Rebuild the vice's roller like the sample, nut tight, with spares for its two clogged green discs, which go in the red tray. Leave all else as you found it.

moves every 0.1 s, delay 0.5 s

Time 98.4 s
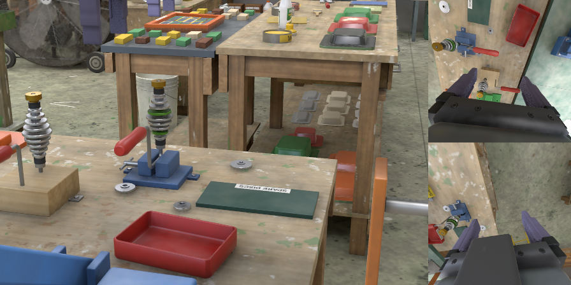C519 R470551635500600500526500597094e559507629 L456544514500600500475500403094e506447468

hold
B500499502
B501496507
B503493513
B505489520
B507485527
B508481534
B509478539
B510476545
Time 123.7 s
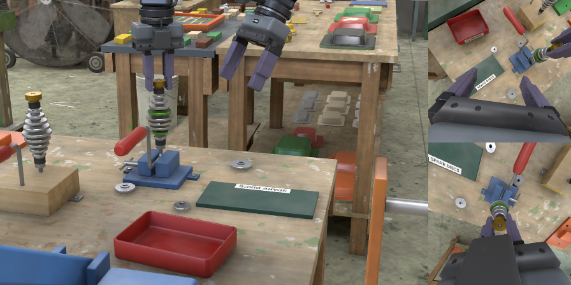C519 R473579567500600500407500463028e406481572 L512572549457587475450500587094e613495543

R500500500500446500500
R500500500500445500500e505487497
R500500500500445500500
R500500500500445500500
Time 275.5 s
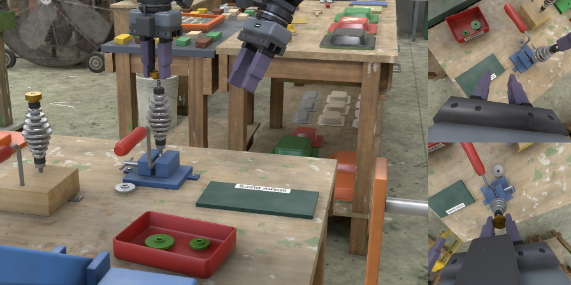C519 R472574567500600500412500548027e407471571 L513574549457587475450500587038e614496544

hold
hold
hold
R500500500
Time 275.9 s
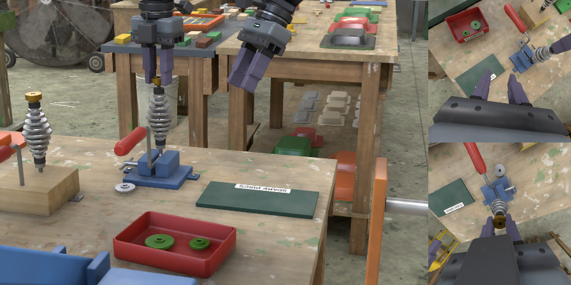C519 R473577567500600500411500546027e408473570 L513574549457587475450500587038e614496544

R500501500500502500500
R500501500500513500500
R500502500500527500500
R500502500500541500500
R500502500500551500500
R500502500500555500500e496508502
R500502500500555500500
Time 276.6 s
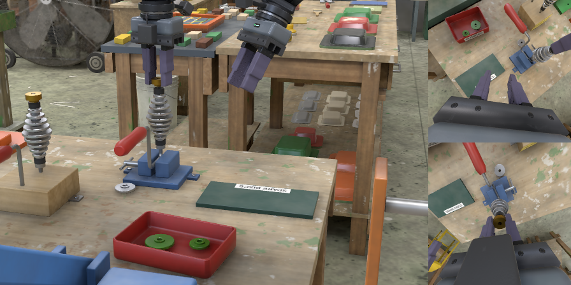C519 R473577567500600500412500547027e408473570 L513574549457587475450500586038e614496544

R500502500500555500500e497507502
R500502500500556500500e499499500
R500502500500556500500e502498499
R500502500500555500500
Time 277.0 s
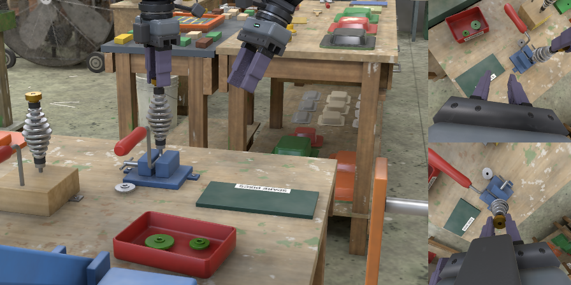C519 R473577567500600500451500587027e407477571 L513574549457587475450500586038e614496544

R500502501500555500500e501502500
R500502501500556500500e502498499
R500502501500555500500
R500502501500555500500e501503500
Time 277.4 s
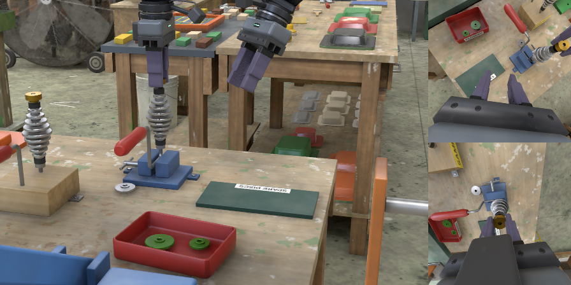C519 R473577567500600500532500595027e406478572 L513574549457587475450500587038e614496544

R500502501500555500500e502494498
R500502501500556500500
R500502501500555500500
R500502501500555500500e500502500
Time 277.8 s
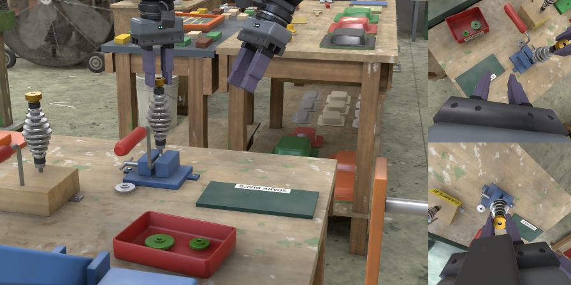C519 R473577567500600500592500540027e406478572 L513574549457587475450500586038e614496544

R500502501500555500500e503495498
R500502501500555500500
R500502501500555500500e500506501
R500502501500555500500e501498499
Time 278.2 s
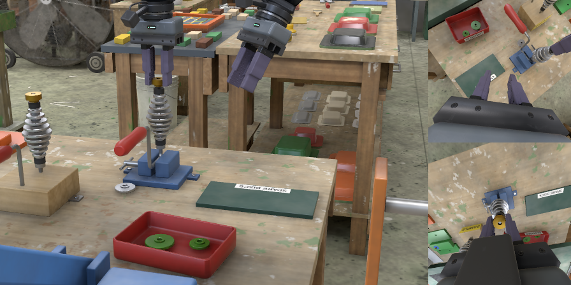C519 R473577567500600500591500458027e406478572 L513574549457587475450500586038e614496544

R500502501500555500500e501498499
R500502501500555500500
R500502500500555500500e499506501
R500502500500553500500e503495498
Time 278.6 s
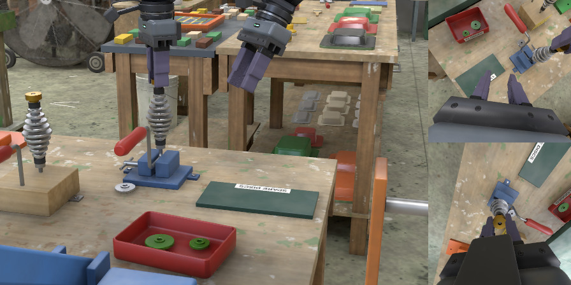C519 R473577567500600500530500405027e406478572 L513574549457587475450500586038e614496544

R500502500500545500500
R500502500500534500511
R500502500500519500500
hold
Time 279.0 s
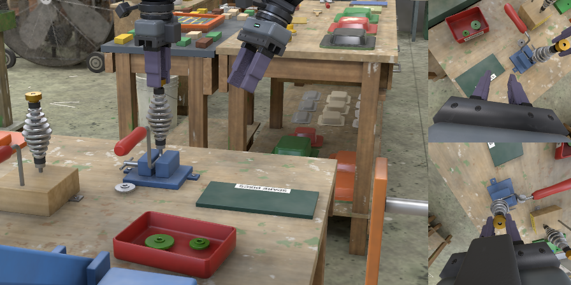C519 R473577567500600500449500414027e406479572 L513574549457587475450500586038e614496544

R500502500500501500500
hold
hold
R500499500
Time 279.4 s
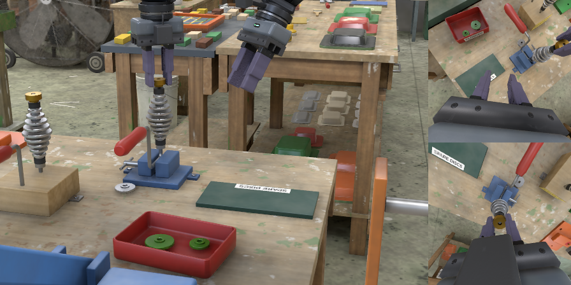C519 R473577567500600500407500465027e406479572 L513574549457587475450500586038e614496544

hold
hold
hold
R500503500
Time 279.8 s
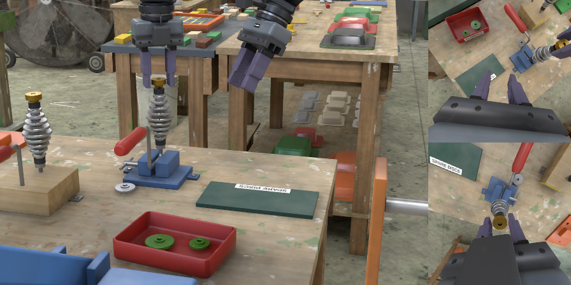C519 R473578567500600500405500470038e406479572 L513574549457587475450500586038e614496544

R500505500500498500500e500499499
R500503500500487500500e503495498
R500500500500473500500
R500500500500459500500
R500500500500450500500
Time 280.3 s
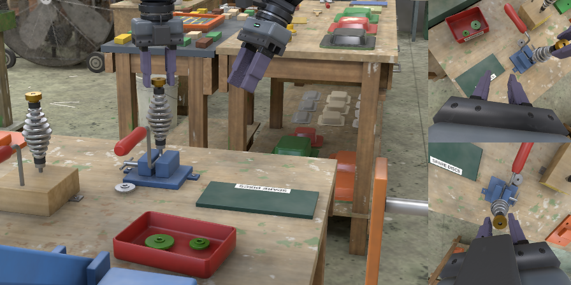C519 R473577567500600500405500470038e406479572 L513574549457587475450500586038e614496544

R500500500500446500500e504489497
R500500500500445500500
R500500500500445500500
R500500500500445500500e506489497
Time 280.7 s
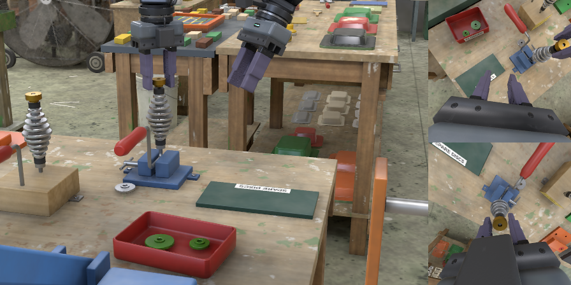C519 R473579567500600500417500444038e407478571 L513574549457587475450500586038e614496544

R500500500500446500500
R500500500500445500500
R500500500500445500500e507487497
R500500500500445500500
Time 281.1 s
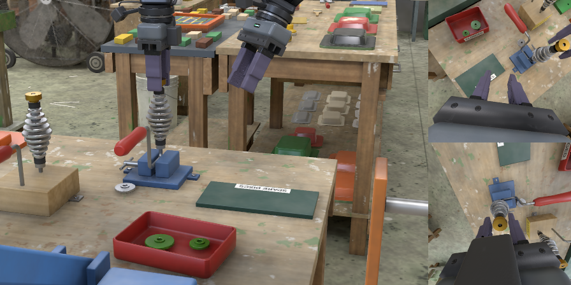C519 R473579567500600500484500401038e408474570 L513574549457587475450500586038e614496544

R500500500500446500500
R500500500500446500500e506488498
R500499500500445500500
R500500500500445500500
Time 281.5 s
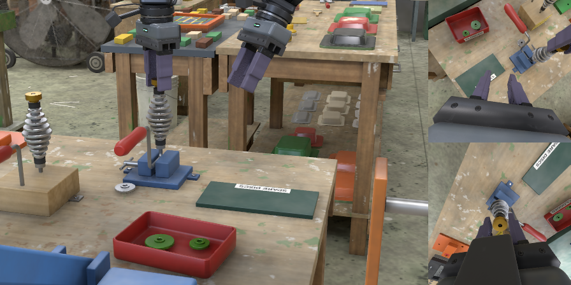C519 R473579567500600500563500422038e410470569 L513574549457587475450500586038e614496544

R500500500500445500500e500500500
R500500500500445500500
R500500500500446500500e500500500
R500500500500446500500e497503501
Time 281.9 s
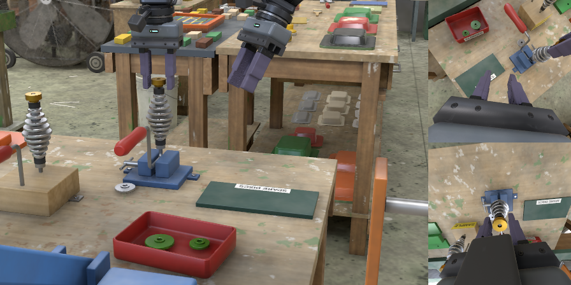C519 R473579567500600500600500494038e414464568 L513574549457587475450500587038e614496544

R500500500500445500500
R500500500500445500500e499501500
R500500500500445500500
R500501500500445500500e500499500
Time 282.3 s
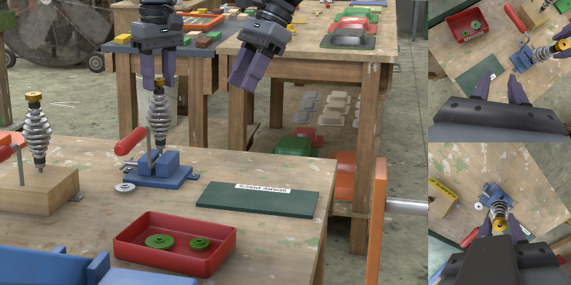C519 R473579567500600500571500570038e415462568 L513574549457587475450500586038e614496544

R500500500500445500500e497503501
R500500500500447500500
R500500500500455500500
R500500500500466500500
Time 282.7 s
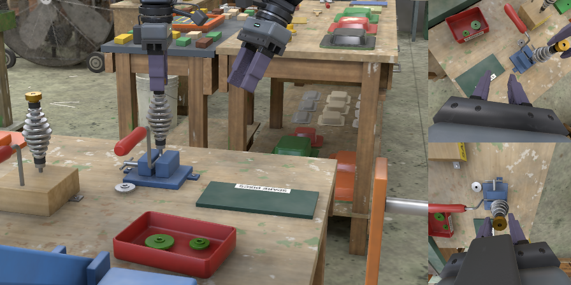C519 R473579567500600500496500600038e415463568 L513574549457587475450500587038e614496544

R500499500500481500500
hold
R500500500
R500501500500500500462
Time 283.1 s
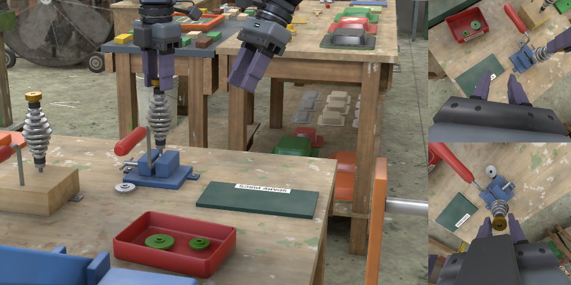C519 R473579567500600500425500566038e415462568 L513574549457587475450500586038e614496544

hold
hold
hold
hold
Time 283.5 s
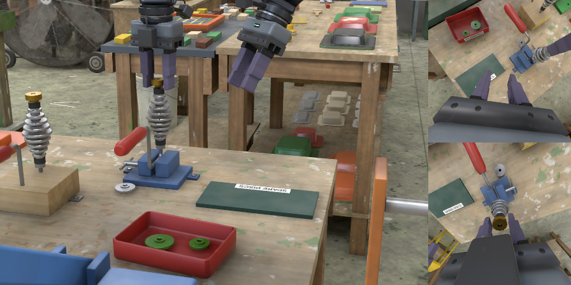C519 R473579567500600500411500546038e416460567 L513574549457587475450500586038e614496544

hold
hold
hold
R500500500500514500500
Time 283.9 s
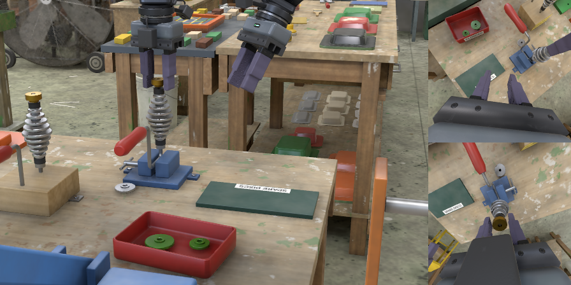C519 R473579567500600500411500546037e416461567 L513574549457587475450500586038e614496544

R500500500500529500500
R500500500500541500500
R500500500500550500500
R500500500500554500500e493510502
R500500500500554500500
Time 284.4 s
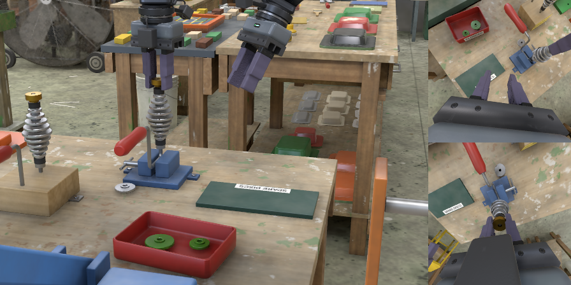C519 R473579567500600500412500548027e416461567 L513574549457587475450500586038e614496544

R500500500500555500500
R500500500500555500500
R499500501500555500500e494510503
R500500501500555500500
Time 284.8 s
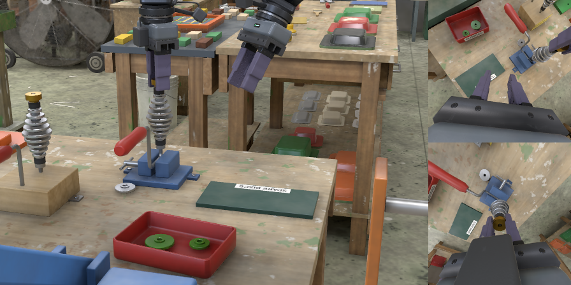C519 R473579567500600500461500592027e413465568 L513574549457587475450500586038e614496544

R500500501500554500500
R500500501500555500500
R500500501500555500500e496508502
R500500501500555500500
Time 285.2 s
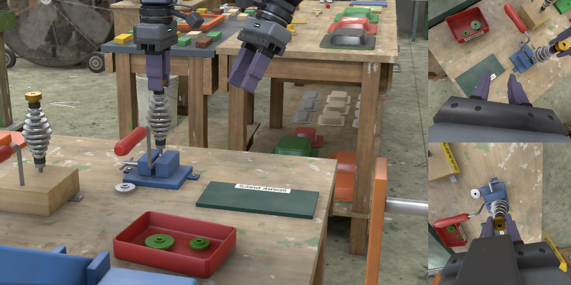C519 R473579567500600500542500591027e411470569 L513574549457587475450500586038e614496544

R500500501500554500500
R500500501500554500500
R500500501500555500500e497507502
R500500501500555500500e498503501
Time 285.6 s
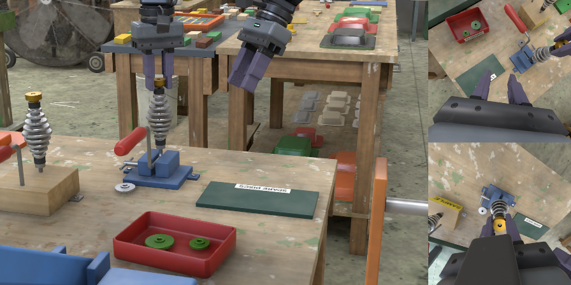C519 R473579567500600500596500529027e408475570 L513574549457587475450500586038e614496543

R500500501500555500500e502497499
R500500501500555500500
R501500501500555500500e498504501
R501500501500555500500e502495498
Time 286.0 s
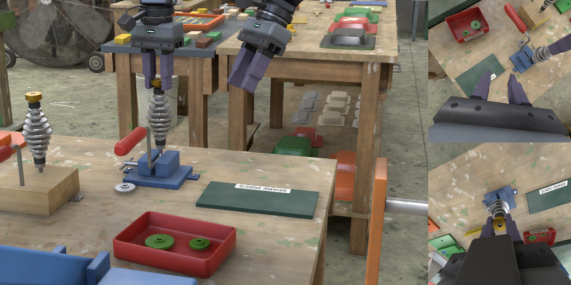C519 R473579567500600500586500449027e406479572 L513574549457587475450500586038e614496544

R501500501500554500500e502494498
R501500500500555500500
R501500500500555500500e500505501
R500500500500553500500e503494498
